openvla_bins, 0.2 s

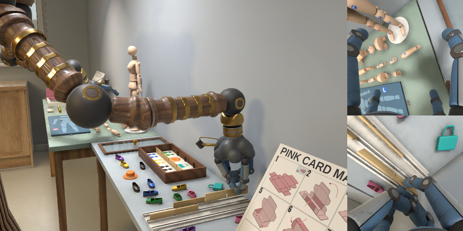R 198 231 1028, 10 97 24, 92 -18 35, 0, tips 0 35 115, 9 -1 177, 0 -8 139, -9 -1 177. L -386 -46 1762, 38 66 64, 70 24 -67, 195, tips 0 110 179, 110 0 179, 0 -110 179, -110 0 179. Base. Camera 500, 0 -98 -21

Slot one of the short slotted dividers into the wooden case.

127 125 130 128 128 128 0 128 128 128 128 128 128 128 128 128 128 128 128 128 128 128 128 128 128 255 128 128 128 128 128 128 128 128 128 128 128 128 128 128 128
